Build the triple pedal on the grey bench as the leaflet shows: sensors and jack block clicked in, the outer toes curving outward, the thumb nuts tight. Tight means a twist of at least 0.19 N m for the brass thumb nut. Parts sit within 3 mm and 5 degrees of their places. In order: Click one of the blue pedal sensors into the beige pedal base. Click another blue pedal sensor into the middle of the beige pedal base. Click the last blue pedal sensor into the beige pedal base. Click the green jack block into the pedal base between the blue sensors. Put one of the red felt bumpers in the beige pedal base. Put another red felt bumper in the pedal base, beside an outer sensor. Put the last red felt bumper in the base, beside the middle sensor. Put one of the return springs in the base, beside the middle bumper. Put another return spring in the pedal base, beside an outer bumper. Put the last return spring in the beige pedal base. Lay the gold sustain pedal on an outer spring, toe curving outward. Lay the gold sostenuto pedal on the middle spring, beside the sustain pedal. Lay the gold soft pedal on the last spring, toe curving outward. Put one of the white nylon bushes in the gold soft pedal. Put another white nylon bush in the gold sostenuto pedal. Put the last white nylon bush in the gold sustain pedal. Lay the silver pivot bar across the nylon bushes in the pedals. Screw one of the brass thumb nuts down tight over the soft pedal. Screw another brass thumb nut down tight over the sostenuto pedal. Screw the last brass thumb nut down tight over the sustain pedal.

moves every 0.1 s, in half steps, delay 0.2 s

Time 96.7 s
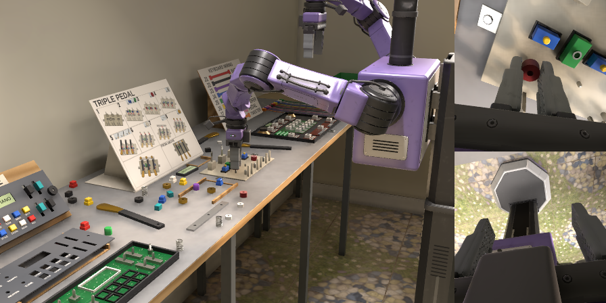C517 R571558680500600500543500590094e630531734 L511646668500600500519500598021e525556593

L500512500
L500510500
L500510500
L500508500
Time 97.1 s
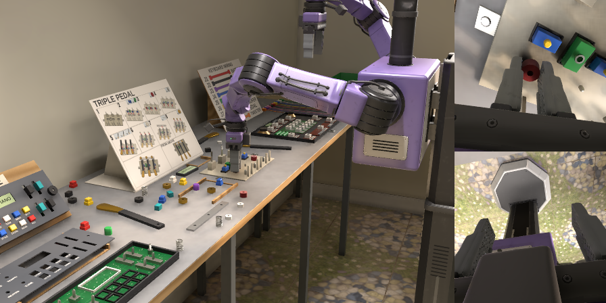C517 R571558680500600500543500590094e630531734 L511648668500600500519500598021e525558593

hold
hold
hold
L500500500
hold
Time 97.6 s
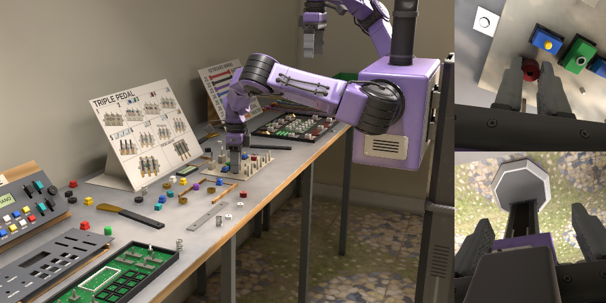C517 R572558680500600500543500590094e630531734 L511649668500600500519500598021e525558593

hold
hold
L500500500500500500510
L500500500500500500506
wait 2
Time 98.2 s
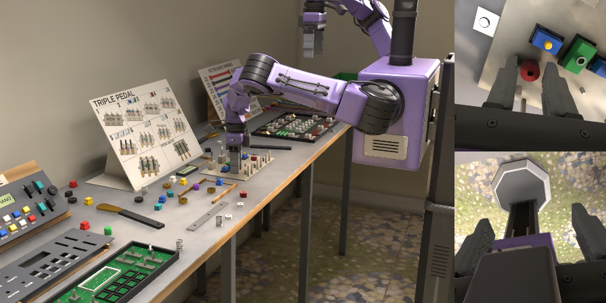C517 R571558680500600500543500590094e630531734 L511649668500600500519500598031e525558593

L500500500
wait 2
L500480500
L500458496
L501434490
L502428480500500500509
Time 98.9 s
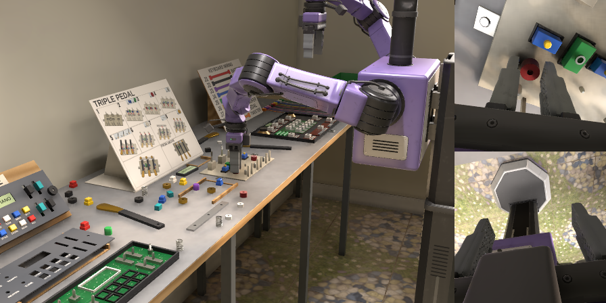C517 R571558680500600500543500590094e630531734 L511647668500600500519500598027e525558593

L504434468
L505448454
L505464440e495472437
L507478422
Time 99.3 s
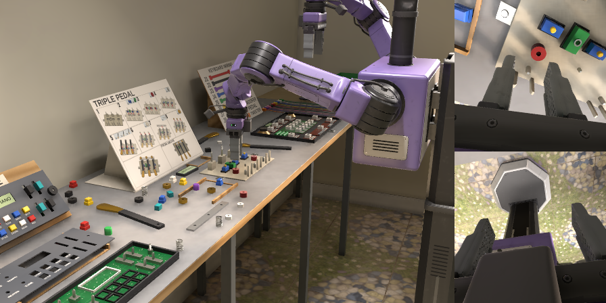C517 R572558680500600500543500590094e630531734 L511635664499600500519500598036e526550588

L508490396
L512498370
L513502357e508490366
L515508357e514504365
